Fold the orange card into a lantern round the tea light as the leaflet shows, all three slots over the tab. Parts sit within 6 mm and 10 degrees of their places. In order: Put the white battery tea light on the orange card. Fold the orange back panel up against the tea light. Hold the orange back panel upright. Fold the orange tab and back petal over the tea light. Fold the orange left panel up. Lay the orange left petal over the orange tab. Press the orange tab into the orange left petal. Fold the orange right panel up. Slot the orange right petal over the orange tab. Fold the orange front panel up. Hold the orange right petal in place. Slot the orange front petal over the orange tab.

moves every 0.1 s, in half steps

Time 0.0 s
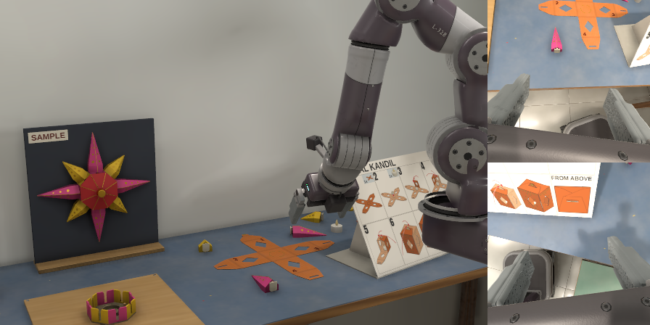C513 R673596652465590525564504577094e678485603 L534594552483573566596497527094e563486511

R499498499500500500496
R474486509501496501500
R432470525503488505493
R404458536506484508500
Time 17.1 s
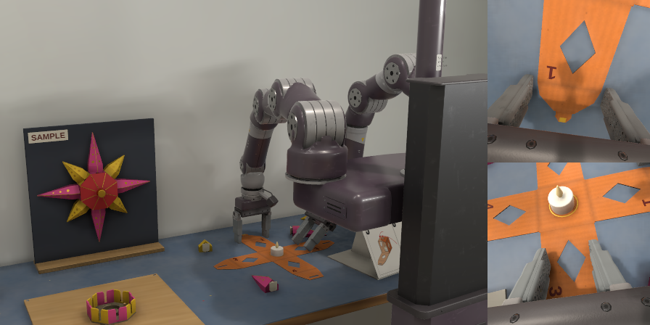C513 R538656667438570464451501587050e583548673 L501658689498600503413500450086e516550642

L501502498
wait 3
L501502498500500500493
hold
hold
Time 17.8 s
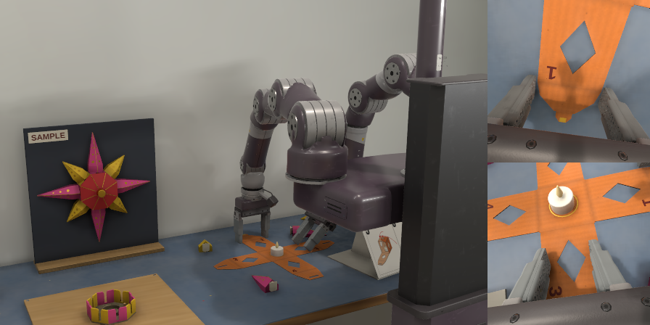C513 R538656667438570464451501587050e583548673 L501658689498600503413500450080e516550642

L501502498500500500494
hold
hold
L501500498
L501488498500500500495
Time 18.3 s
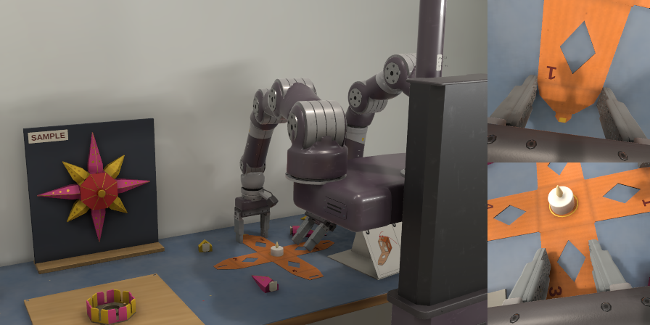C513 R538656667438570464451501587051e583548673 L501658689498600503413500450077e516550642

L502472497
L505456491498500499500
L508446486
L513446477497500498500
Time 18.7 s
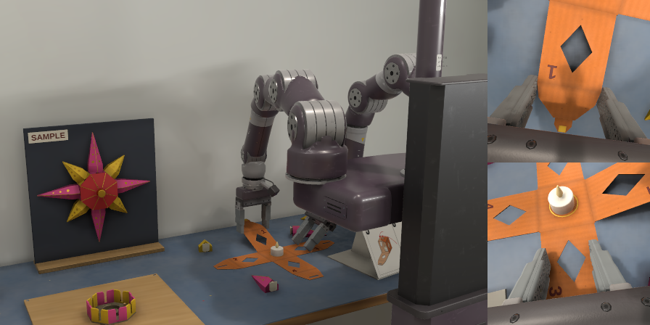C513 R538656667438570464451501587051e583548673 L503648687498600502413500450077e516541641

L516448472
L520454465
L523460460
L524468454
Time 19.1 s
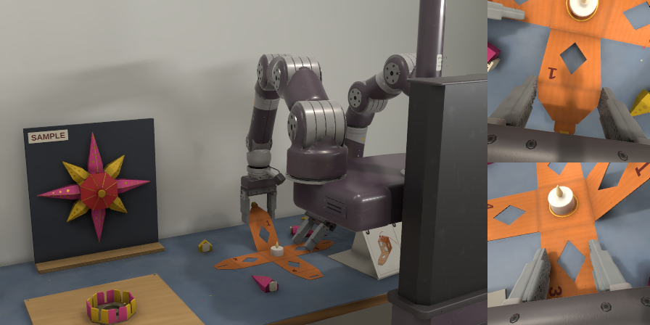C513 R538656667438570464451501587051e583548673 L507638680499600502413500450077e518528638

L526476450497500498500
L527486449
L526494450498500499500
L517500466
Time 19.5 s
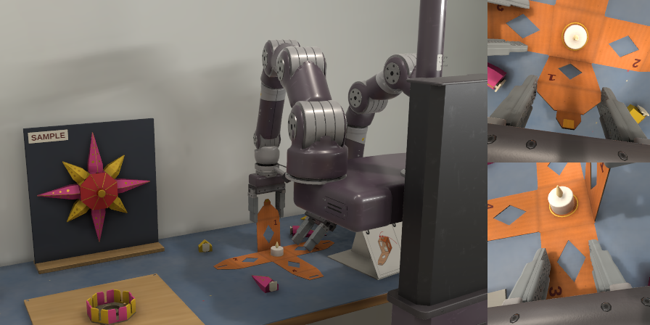C513 R538656667438570464451501587051e583548673 L513635670500600501413501450077e521519634

hold
hold
hold
R502490501500500500500
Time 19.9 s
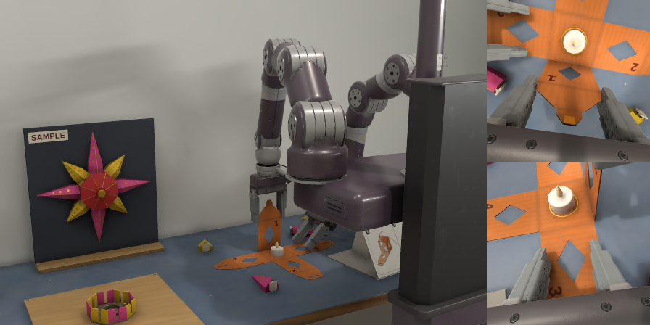C513 R538656667438570464451501587051e583548673 L513635669500600501413501450076e522518633

R500474507499500502484
R479462525496500507500
R459464534493500512486
R460476525
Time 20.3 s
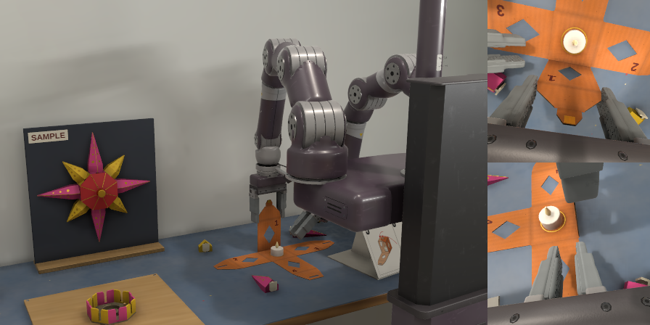C513 R533649673434565462451501587021e583546675 L513635669500600501414501450076e522518633

R469486510500500504500
R481492501
R491494499
hold
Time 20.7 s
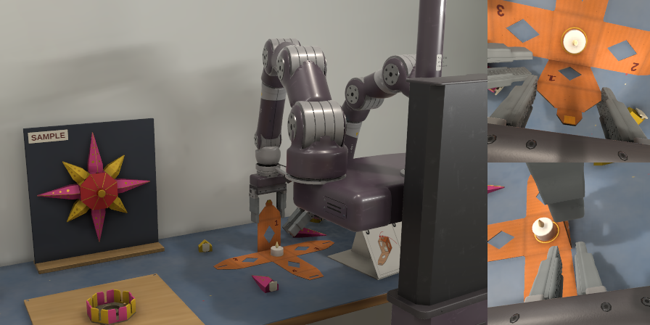C513 R529648674434565462451501587021e581546674 L513635669500600501414501450076e522518633

R498498499
hold
hold
R489498491500500500497
R478496485
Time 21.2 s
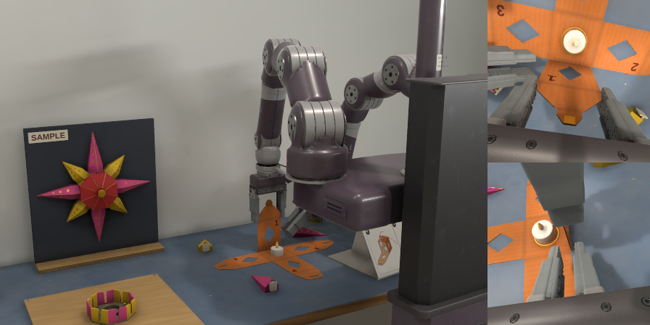C513 R528647673434565462451501587018e581546674 L513635669500600501414501450076e522518633

R475496483502500501495
R478496485
R480496486
R483498490
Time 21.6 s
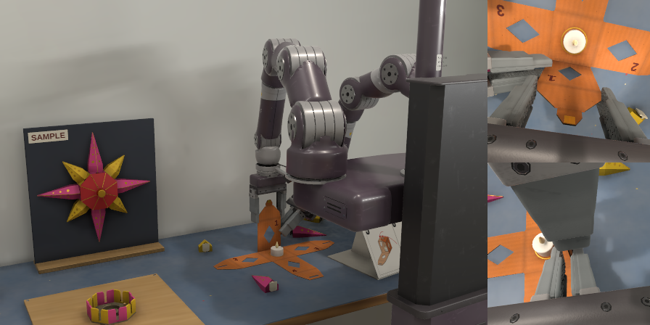C513 R523647670434565462451500587013e577545671 L513635669500600501414501450076e522518633

hold
hold
R501498498499500502496
hold
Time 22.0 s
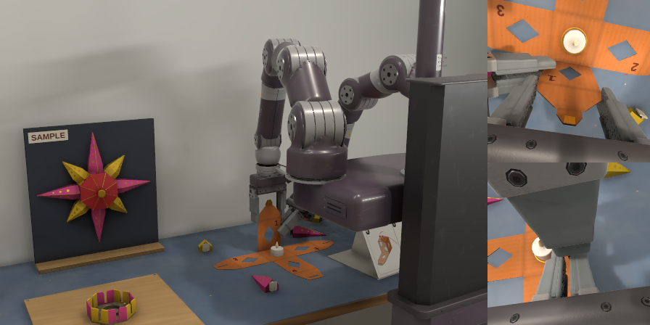C513 R522647670433564462451500587007e576546671 L513635669500600501414501450076e522518633

R501498498500500500496
R501498498500500500497
hold
R500500496
R500500496502500501500
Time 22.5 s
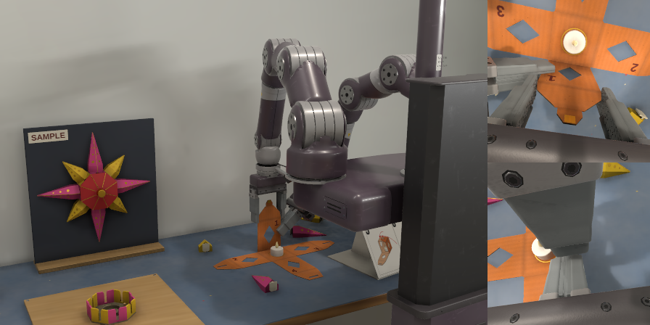C513 R522647670433564462451500587001e577546671 L513635669500600501413500450076e522518633

hold
hold
L499504502500500500510
L499504502500500500509
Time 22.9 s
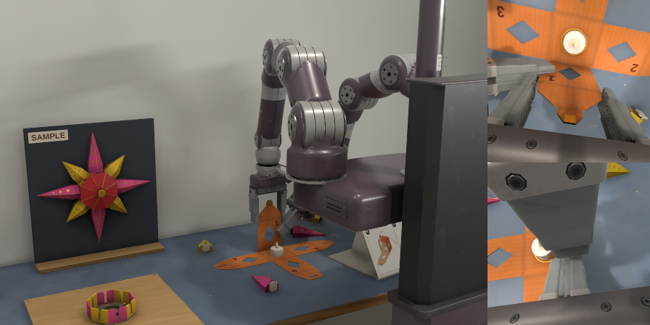C513 R522647670433564463451499587001e577546671 L513635669500600500413500450087e522519633

R501502498
hold
L501494498504498498500
L500466496512496479500
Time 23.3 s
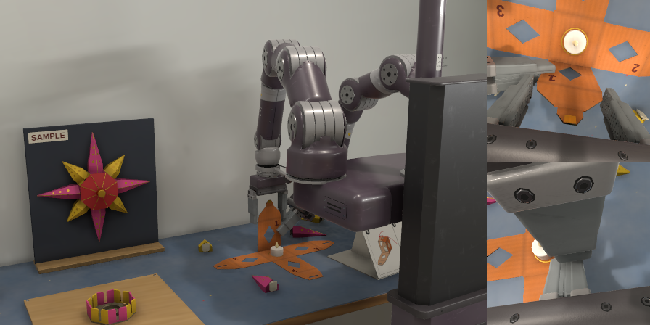C513 R522647670433564462451499587001e577546671 L513636669501600501414502450085e521518633

L500438493519488463485
R499502497501500498500 L498440496515462462500
L499456497503438467485
L502466497492426470500
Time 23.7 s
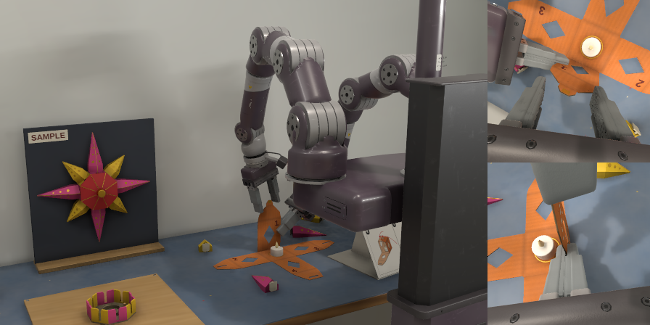C513 R522647670433564463451499587001e577546671 L513624668523596514433527430055e513510625

L502468497486424471485
L501470494483424469500
L500470496481424468487
L502474497478424469500
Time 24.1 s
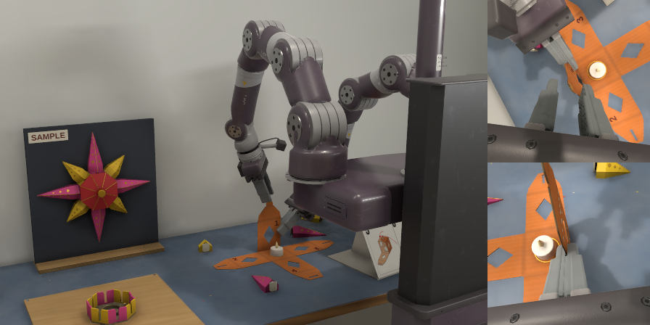C513 R522647670433564462451500587001e577546671 L513618667535591521490526404027e509507622

L502480497477428468493
L504490498477434468500
L503498499479440472500
L503500499486460480500
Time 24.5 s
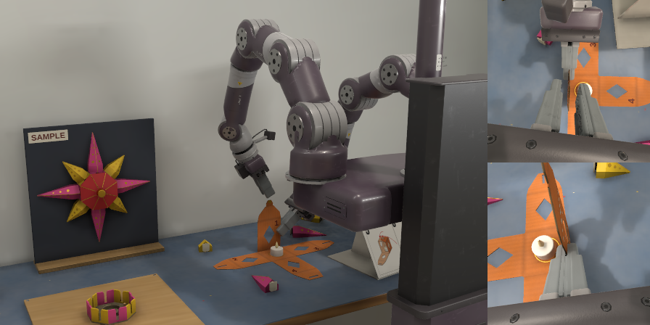C513 R522647670433564462451500587001e577546671 L513616667544586526542506410020e506507621

L503500499493482489500
L501500498498494496500
L501500498500498500500
L501498498
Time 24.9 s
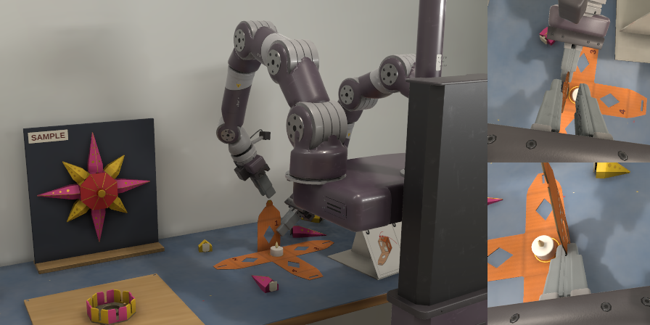C513 R522647670433564462451500587001e576546671 L514616667546585527550501414020e505507621

hold
L500500500500500500495
L505510503
L510518503500502500496
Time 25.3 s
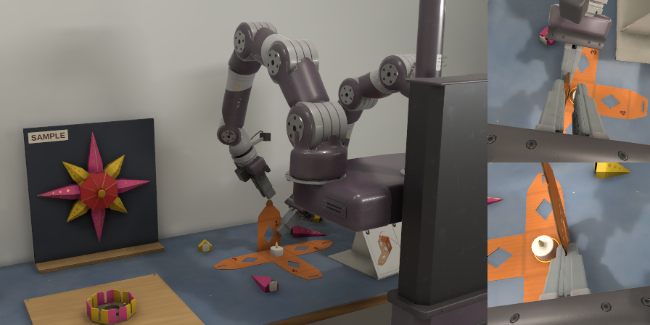C513 R522647670433564462451500587001e577546671 L514617668546585527550500414013e505508621

L510518503
L508514502
L506508501
hold
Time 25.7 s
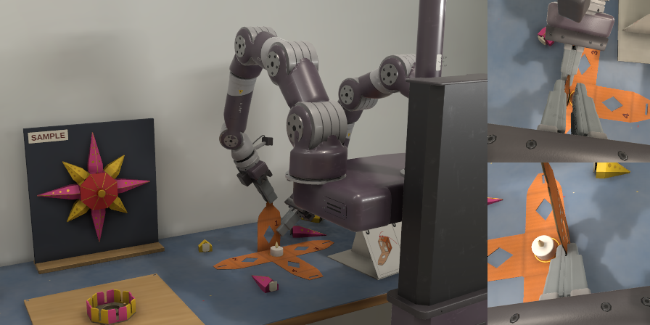C513 R522647670433564462451500587001e576546671 L515620669546585527550500413013e505511623

hold
L501498498500500500496
hold
hold
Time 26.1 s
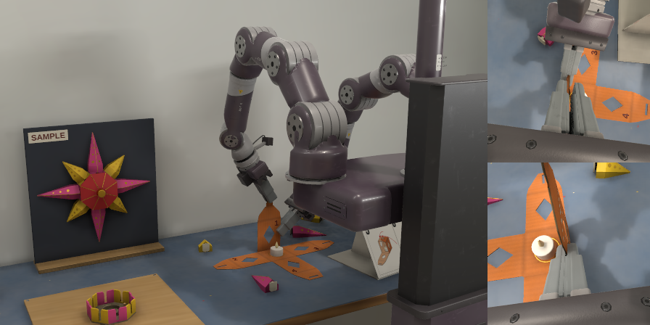C513 R522647670433564462451500587001e576546671 L516620668546585527550500413008e505511623

L501498498500500500497
hold
L501498498500500500497
hold
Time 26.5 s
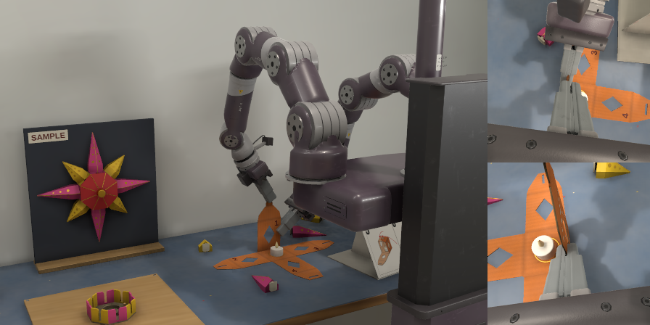C513 R522647670433564462451500587001e577546671 L516620668546585526550500413000e505511623

hold
hold
L504500493
L509500484
L514506476
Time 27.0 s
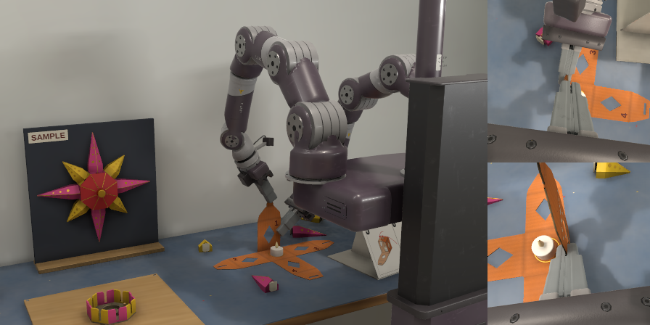C513 R522647670433564462451500587001e576546671 L516620667546585527550500413000e506510623

L516512472
L516520472
L514526476
L511530481
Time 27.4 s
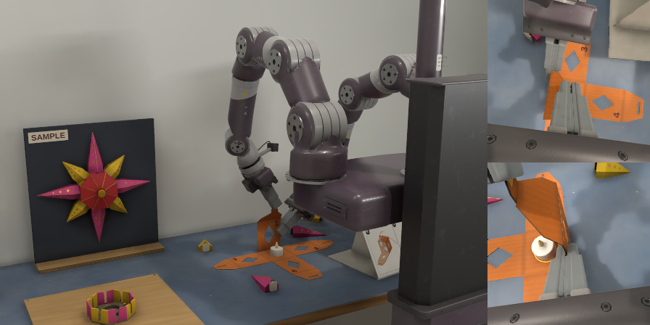C513 R522647670433564463451499587001e576546671 L519624662546584527550500413000e506512622

L508534486502500504500
L504534493
L501532498505500503500
L498530503507500504500
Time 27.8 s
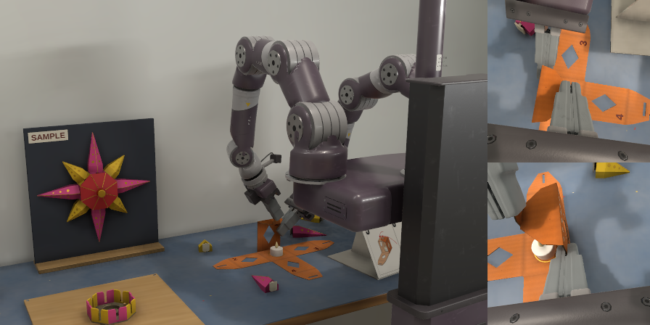C513 R522647670433564463451500587001e576546671 L521631660545585528549503413000e506517623

L497526505509498505500
L496522507509498505500
L493518508506500506500
L495512509506500506500
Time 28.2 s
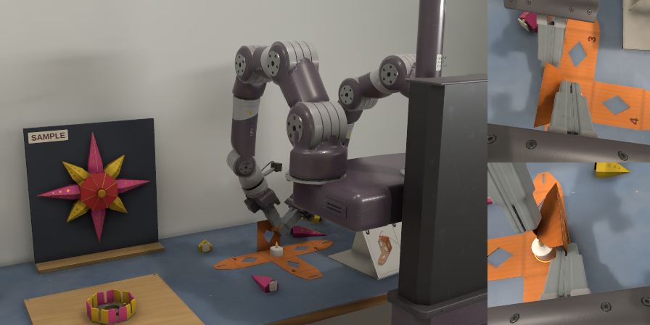C513 R522647670433564463451500587001e576546671 L520637662542584533549509414000e505522624

L495508509
hold
L499500502502500501500
hold
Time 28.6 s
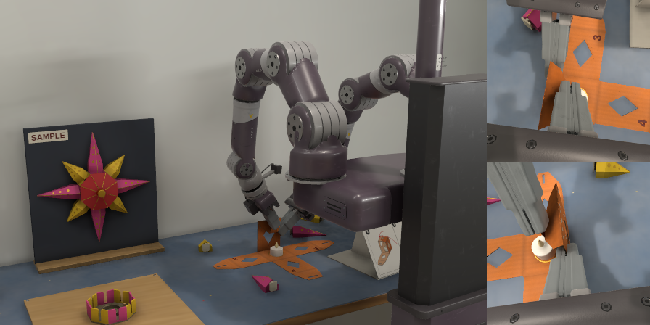C513 R522647670433564462451500587001e576546671 L519638663541584535549512414000e506523624

hold
hold
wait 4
L505490491497498498500
L508480486493498496500
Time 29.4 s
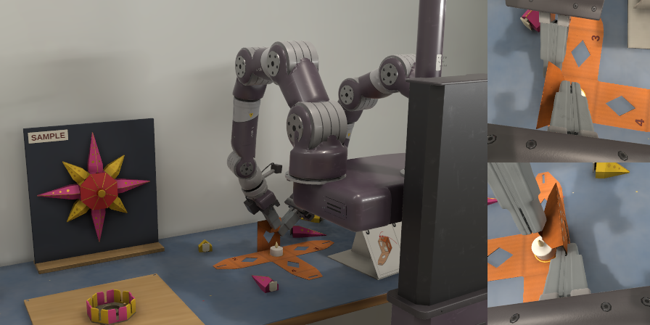C513 R522647670433564462451500587001e576546671 L519637662542584534550510414000e506523624

L508472486491500495500
L507468488490500494524
L504466493490500494500
L502466497491500495500
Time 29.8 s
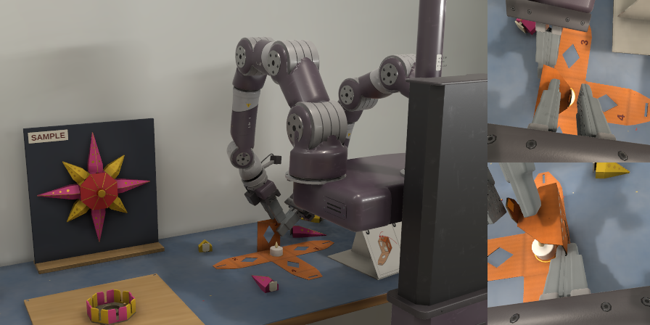C513 R522647670433564463451499587001e577546671 L520630660545585527550502413024e506517623

L499468502
L491472499497500501529
L461490475492500514500
L428514449486500529519
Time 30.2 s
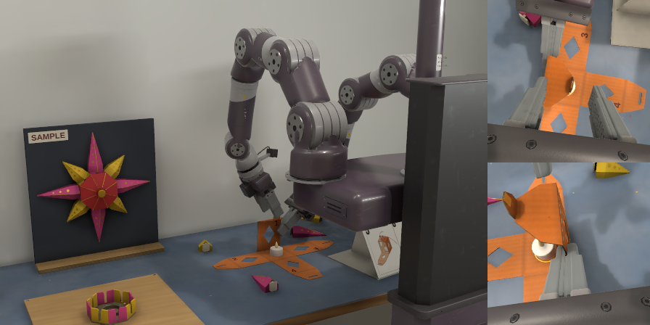C513 R522647670433564462451499587001e576546671 L514627657539589523550500413067e505512621

L409538438477500540500
L403550440473500547517
L422546455479500541500
L448534470486500529500
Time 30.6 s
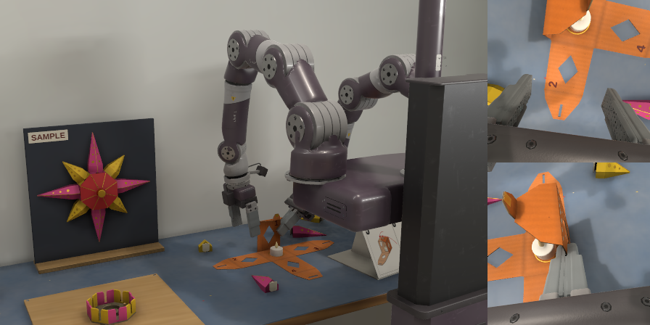C513 R522647670433564463451499587001e577546671 L496636646513599508550500413089e501513623

L461528475487500523500
L464528475488500521500
L472536481490500517500
L484552488496500511500
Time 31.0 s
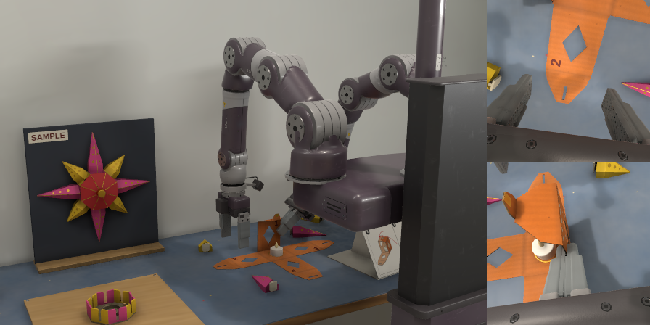C513 R522647670433564463451499587001e576546671 L489644642500600500550500414089e499517627

L492554493499500506500
L496538495
L499518497499502502500
hold
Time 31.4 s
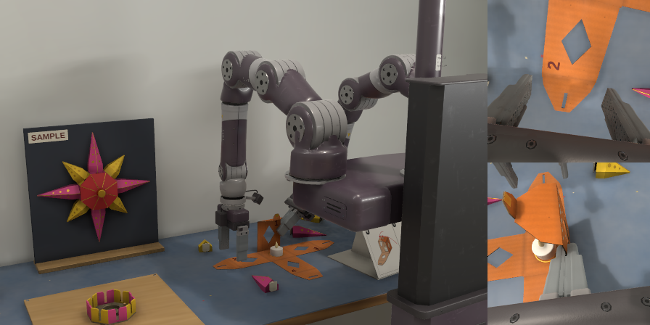C513 R522647670433564463451499587001e577545671 L488651641498600499550500413089e497525630

hold
hold
L500520500500498500500
L498538499499498502500
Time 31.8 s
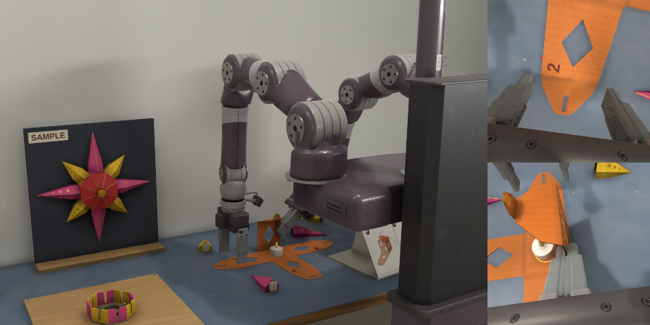C513 R522647670433564463451499587001e576546671 L488654641498600499550500414089e497527630

L499534497
L501520498
L503508499
hold
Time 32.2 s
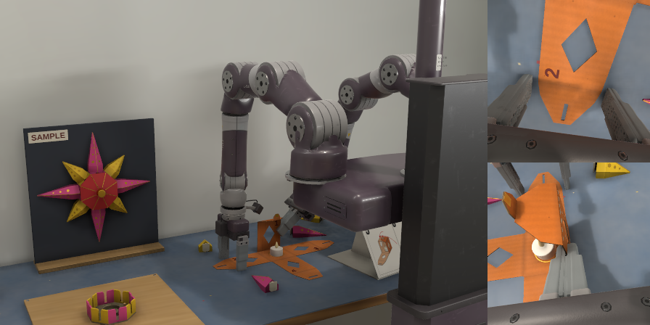C513 R522647670433564463451499587001e576546671 L488658641497600499551500414088e497532630

hold
hold
L501502498
L501502498500500500493
hold
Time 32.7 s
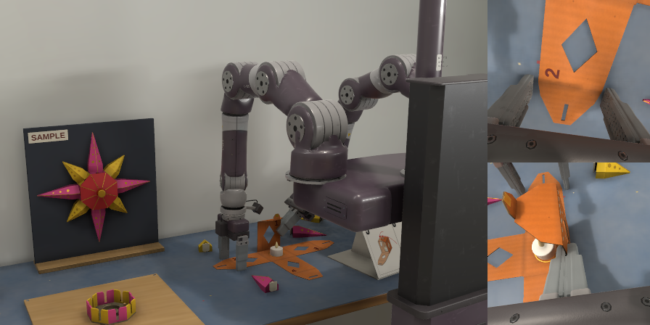C513 R522647670433564463451499587001e576546671 L488658641497600499551501414081e497532630

L501502498498500499493
L501502498498500499493
L501502498500500500495
hold
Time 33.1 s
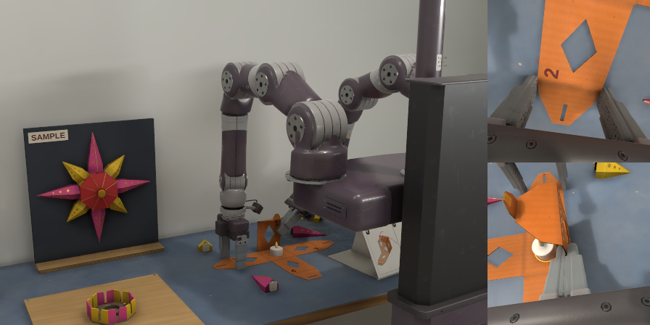C513 R522647670433564463451499587001e577546671 L488658641498600499551501414077e497532631

L501500498
L503490499498500499495
L503478499
L507462500
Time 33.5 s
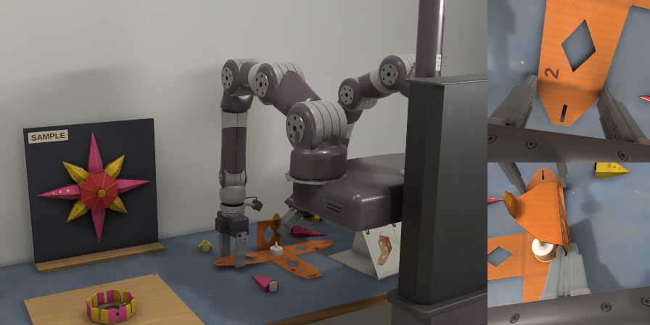C513 R522647670433564463451500587001e577546671 L488655642498600498550500414077e497530631

L512454503503500499500
L518452505
L520454509
R501500498497500498500 L525458512499500497500
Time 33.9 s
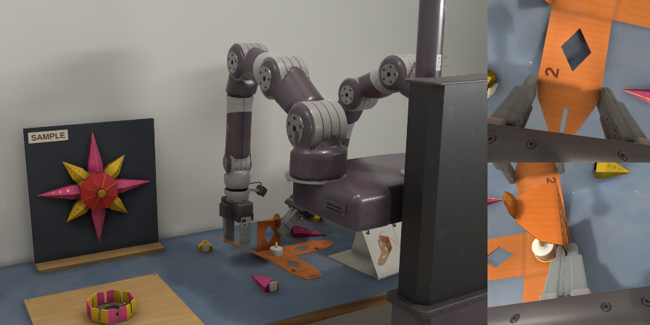C513 R522647670433564462451500587001e577546671 L492645644498600499550500414077e501521630

R502502501493500496500 L530462512
L534466517501500498500
R501502498499500497500 L537472519
L541478521
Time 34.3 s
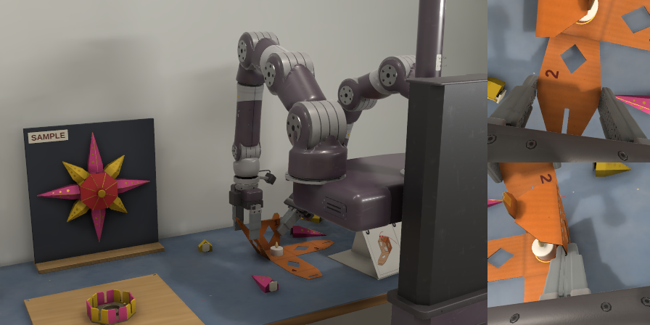C513 R522647670434564461451503587001e576546672 L499638648499600500550500414077e507514630

L539484520
L525492512
hold
L503502499
